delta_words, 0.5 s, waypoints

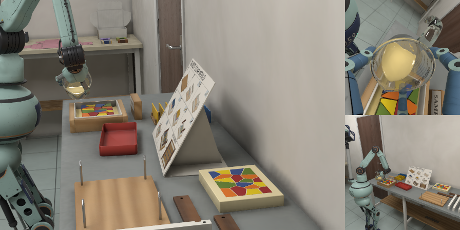R -389 440 2181, -12 53 84, 98 -6 18, 103, tips 0 -59 147, 51 31 147, -52 30 146. Base. Camera 586, -1 26 97, 100 3 0

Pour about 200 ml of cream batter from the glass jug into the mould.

R right 2 down 3 near 18 tipaway 5 tipleft 1 close 15t499524498i464481493m537482493 B500500500
